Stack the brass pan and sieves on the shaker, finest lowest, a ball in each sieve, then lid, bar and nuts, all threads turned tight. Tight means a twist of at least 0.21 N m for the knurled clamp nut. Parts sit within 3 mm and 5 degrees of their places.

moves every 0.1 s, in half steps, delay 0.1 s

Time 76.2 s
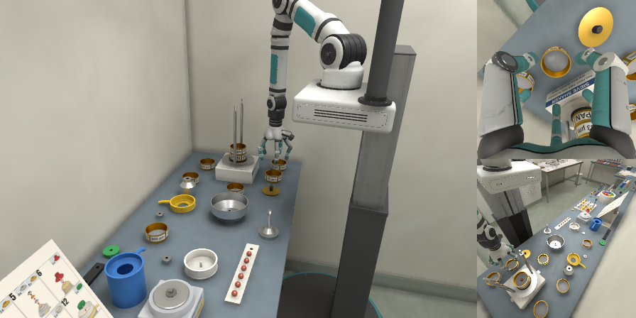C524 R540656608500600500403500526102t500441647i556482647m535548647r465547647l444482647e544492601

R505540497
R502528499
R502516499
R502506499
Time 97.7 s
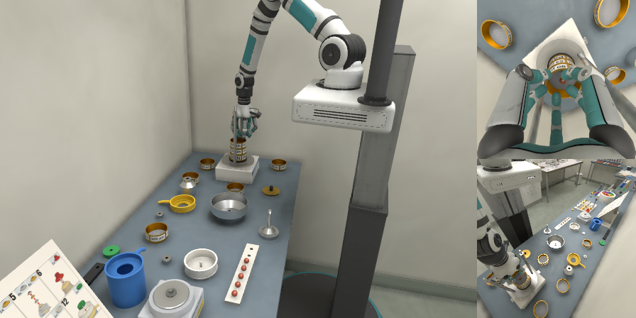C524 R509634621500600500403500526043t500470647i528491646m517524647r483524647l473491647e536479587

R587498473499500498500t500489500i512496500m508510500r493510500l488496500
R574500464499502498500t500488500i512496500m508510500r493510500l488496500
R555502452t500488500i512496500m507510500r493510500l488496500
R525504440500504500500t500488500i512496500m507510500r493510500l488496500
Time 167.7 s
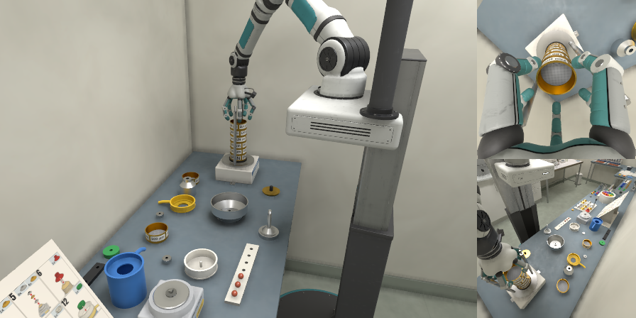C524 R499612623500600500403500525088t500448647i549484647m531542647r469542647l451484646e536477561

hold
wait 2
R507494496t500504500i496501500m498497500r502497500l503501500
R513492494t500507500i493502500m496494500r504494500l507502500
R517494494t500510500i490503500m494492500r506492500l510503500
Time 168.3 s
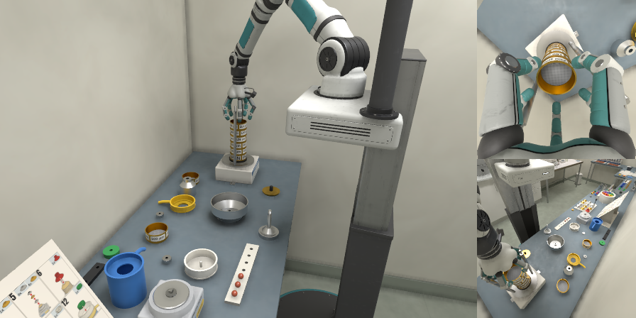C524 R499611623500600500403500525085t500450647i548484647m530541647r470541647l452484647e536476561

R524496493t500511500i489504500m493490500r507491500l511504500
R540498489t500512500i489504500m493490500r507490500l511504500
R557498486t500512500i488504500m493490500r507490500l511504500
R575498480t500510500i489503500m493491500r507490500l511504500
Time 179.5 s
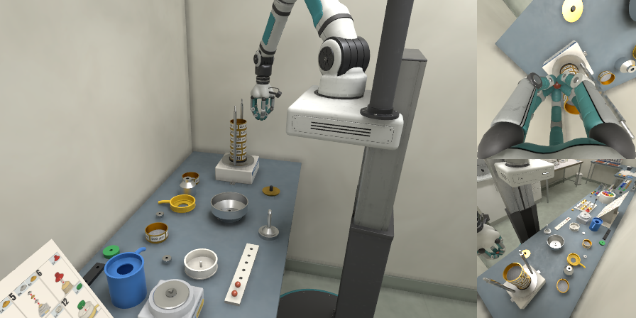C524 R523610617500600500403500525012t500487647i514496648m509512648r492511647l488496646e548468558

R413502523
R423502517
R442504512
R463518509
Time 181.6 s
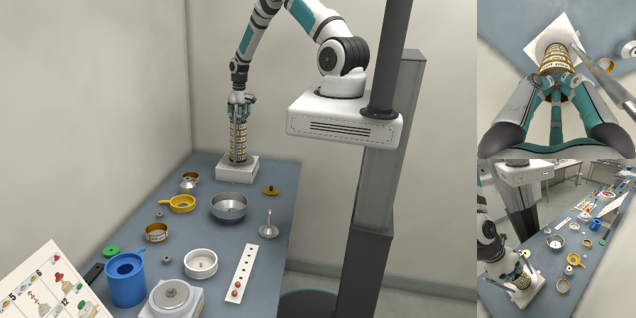C524 R499618623500600500403500525012t500487648i514496648m509512648r491511647l487496647e534480563

R502488499m501501500r499501500
R502482499t500497500i503499500m501502500r498502500l497499500
R502476499t500494499i505498499m503504499r497504499l494498499
R501474497t500493499i506497499m504505499r496506500l493498500
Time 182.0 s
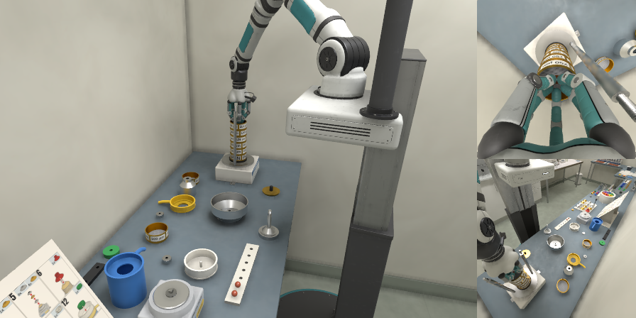C524 R499615623500600500403500525015t500485648i515496648m509513648r490513647l486496647e535478562

R502476496m503503499r498504500l495498500
R502480499i503499500
R502488499
R502494499
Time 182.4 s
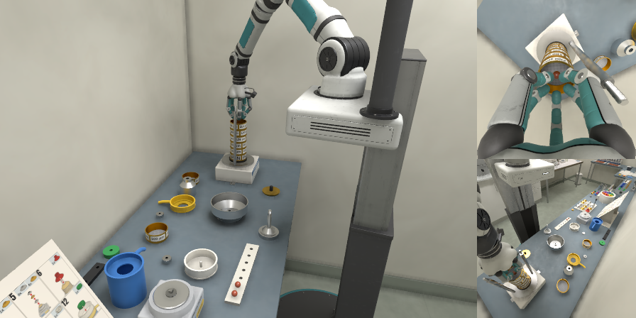C524 R499611623500600500403500525026t500479647i520494647m512517646r488517647l480494647e536476561

hold
hold
hold
R513498494t500497500i503499500m502503500r498503500l497499500
R530498491t500494500i506498500m504506500r496505500l494498500
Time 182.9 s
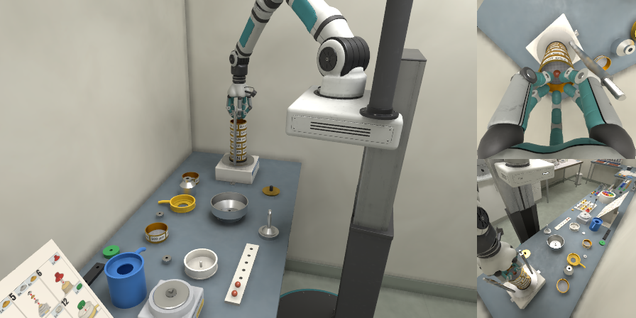C524 R500611623500600500403500525027t500478647i520494647m513517646r488517647l480493647e536476560

R556498484t500490500i509497500m506508500r494508500l491497500
R578498478t500489500i511496500m506509500r493509500l489497500
R589498473t500488500i512496500m507510500r493510500l488496500
R586498473t500489500i512496500m507510500r493510500l488496500
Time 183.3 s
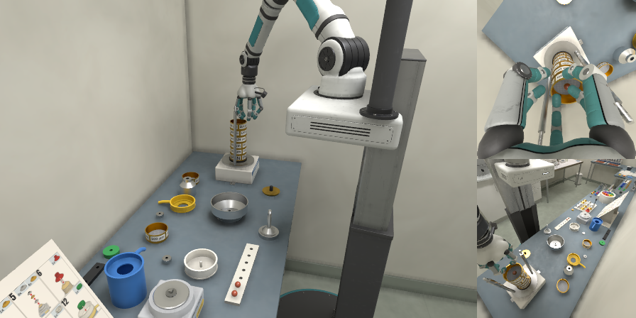C524 R514611619499600500403499525050t500466647i531490647m519526646r481526647l469490646e544470559

R573498462499498498500t500489500i512496500m507510500r493510500l488496500
R555500448499496498500t500489500i512496500m507510500r492510500l488496500
R525502433499494498500t500488500i512496500m507510500r492510500l488496500
R496502425500492500500t500488500i512496500m507510500r492510500l488496500
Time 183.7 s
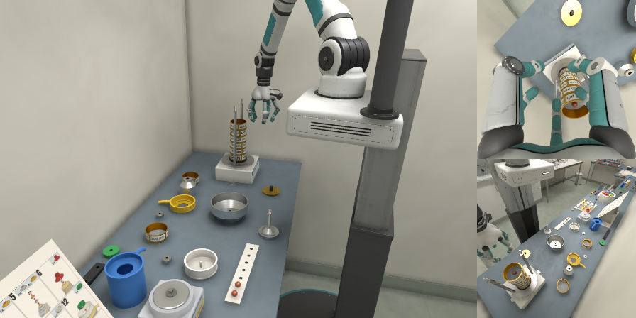C524 R526611611500600500403500523074t500454647i543486647m526536646r474536647l457486647e548466556

R468502418500492500500t500488500i512496500m507510500r493510500l488496500
R449504417500492500500m506508500
R432502420500490500500
R418500428500488500500
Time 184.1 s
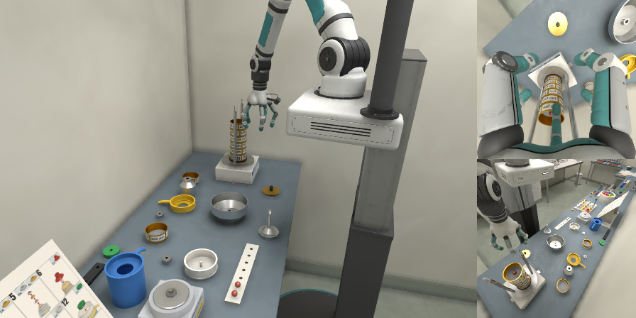C524 R518612594500600500401500517100t500441647i555482647m534547647r466546647l445482647e545462549

R406496443498488501500
R399498461498488501500
R396508480498488501500
R396520496498488501500
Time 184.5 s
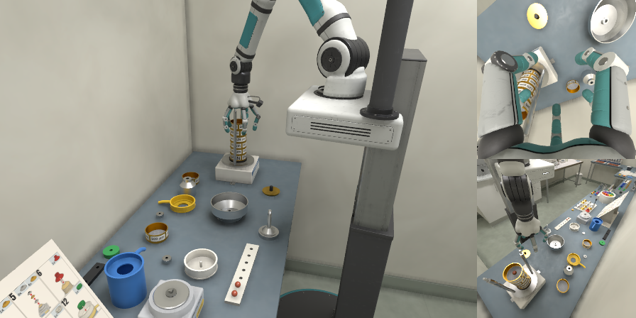C524 R497612583500600500400500508102t500441647i556482647m535548646r466547647l444482647e535462543

R399534508498488501500
R406548518501488502500
R414558525501488502500
R419564529499490503500
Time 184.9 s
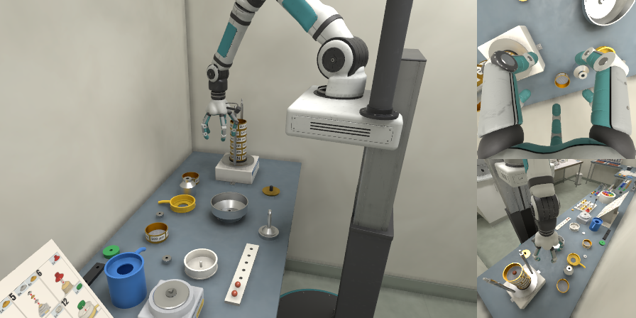C524 R473622586501600500400501498102t500441647i556482647m535548646r466547647l444482647e518477547

R424568533499490503500
R428572535501490502500
R432574535501490502500
R436578533501490502500
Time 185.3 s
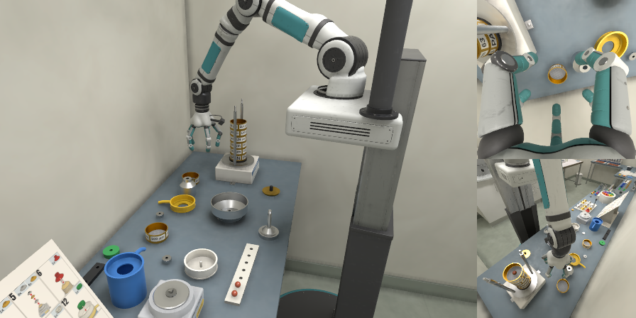C524 R458636592501600499400501491102t500441647i556482647m535548646r466547647l444482647e510492551

R442582531501490502500
R449586527501492502500
R462586521501494502500
R473580514
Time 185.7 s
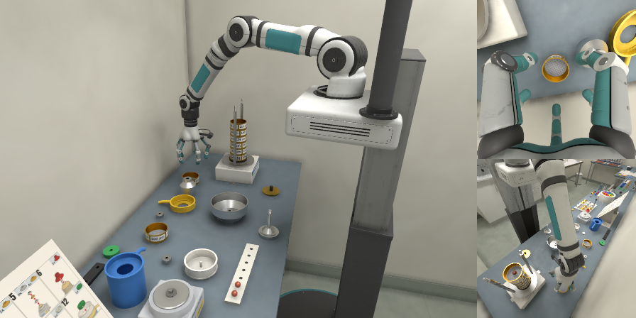C524 R446655599501600499401501485102t500441647i556482647m535548646r466547647l444482647e503516554

R486558508
R497536502
R503516501
hold
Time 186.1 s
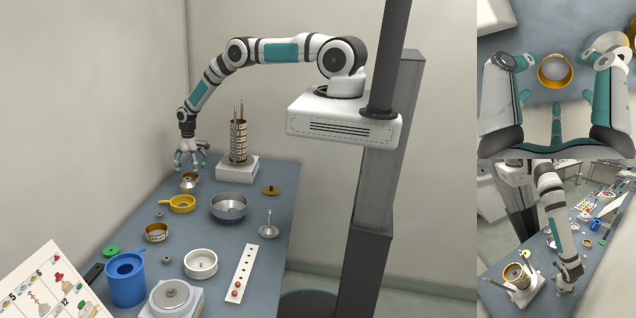C524 R443666600500600500401500484102t500441647i556482647m535548646r466547647l444482647e502534555

hold
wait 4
R503496501
hold
R503498501
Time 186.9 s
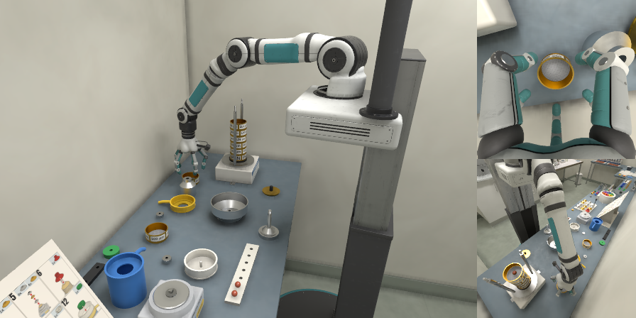C524 R443666600500600500401500484102t500441647i556482647m535548646r466547647l444482647e502533555

hold
hold
R502508499t500502500i498500500m499499500r501499500l502501500
R500522500t500505500i495501500m497496500r503496500l505502500
R500542500500498500500
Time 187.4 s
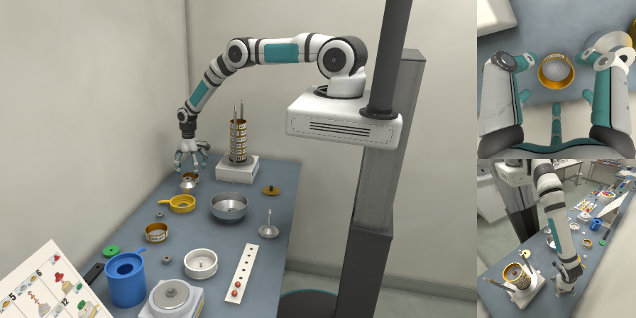C524 R443668600500600500401500484101t500441647i556482647m535548646r466547647l444482647e502536555

R501554502t500505500i495502500m497496500r503496500l505501500
R503548501t500505500i495502500m497496500r503496500l505501500
R503532501t500505500i495502500m497496500r503496500l505501500
Rt500505500i495502500m497496500r503496500l505502500
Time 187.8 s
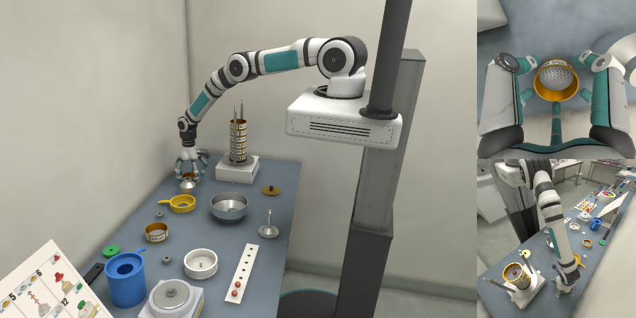C524 R443678601500600500401500483089t500448647i550484647m531543646r469542647l450484647e503548554

R502502499t500505500i495502500m497496500r503496500l505502500
Rt500506500i495502500m497496500r503496500l505502500
Rt500506500i495502500m497496500r503496500l505502500
R502498499t500506500i495502500m497496500r503495500l505502500
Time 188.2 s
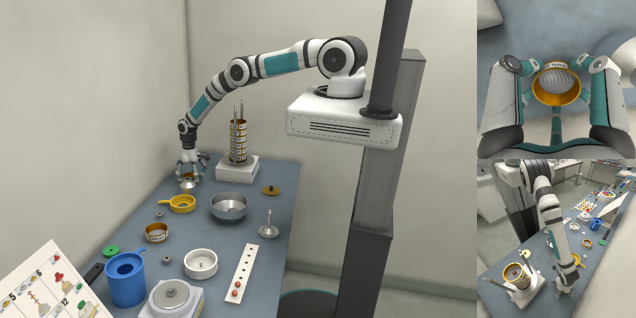C524 R443679601500600500401500483078t500454647i545486647m528539647r472538647l455486647e503549554

Rt500502500i499500500m500499500r501499500l501500500
Rt500505498i493502498m496494498r505494498l506502498
Rt500510497i487503496m492489497r508489496l512504496
Rt500513496i483505495m490486496r511485495l516505495
hold
R502496499
R502486499
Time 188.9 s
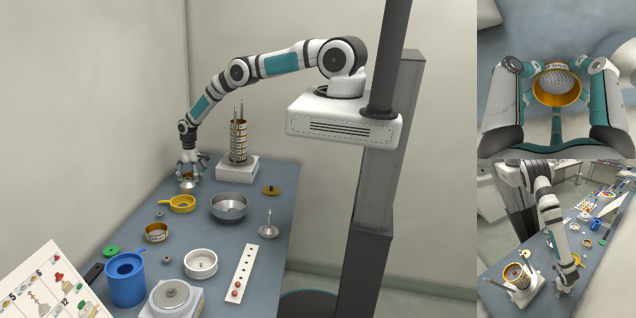C524 R443679601500600500401500483074t500456647i543487647m527537646r474537647l458487646e503549554

R503470498
R506444499
R512420497
R524404493500502500500
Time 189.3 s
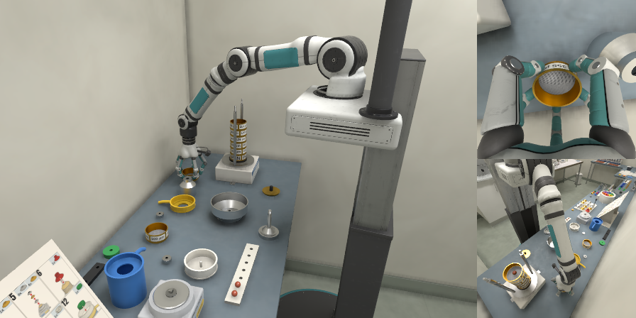C524 R444669600500600500401500483074t500456647i543487647m527537646r474537647l458486646e502535555

R535398485500504500500
R550402478499506498500
R562410476499508498500
R575422473499508498500
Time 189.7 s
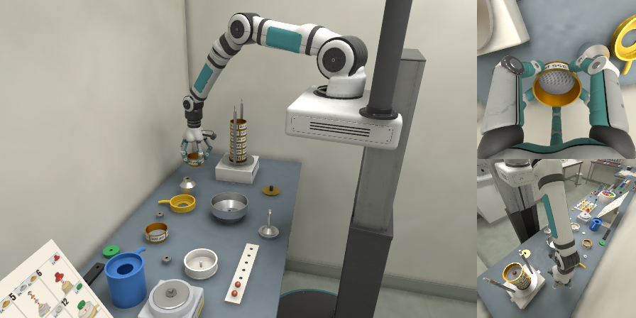C524 R452651597500600500401500487074t500456647i543487647m527537646r474537647l458486646e504514555

R584432469499508498500
R591446465499510498500
R595454463499510498500
R599460462500510500500
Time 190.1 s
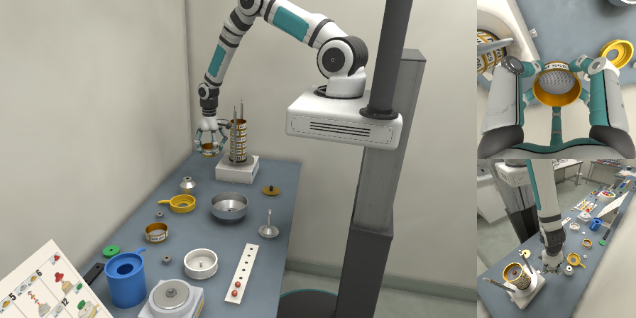C524 R470637590500600500400500494074t500456647i543487647m527537646r474537647l458486646e511492553

R599462462500510500500
R600462469497512499500
R602460475497512499500
R603458488499512498500
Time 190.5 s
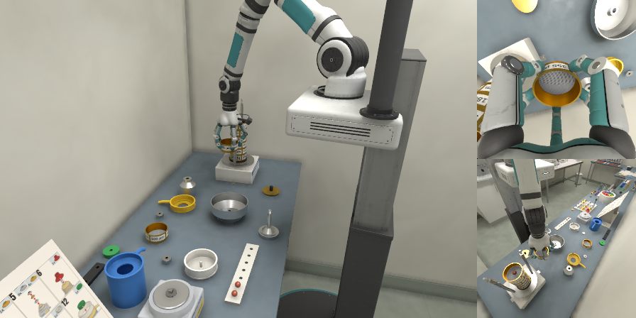C524 R491629583499600500400499502074t500456647i543487647m527537646r474537647l458486646e522477550

R602456501501512497500
R596454523499514498500
R589454541500514500500
R575456564500512500500
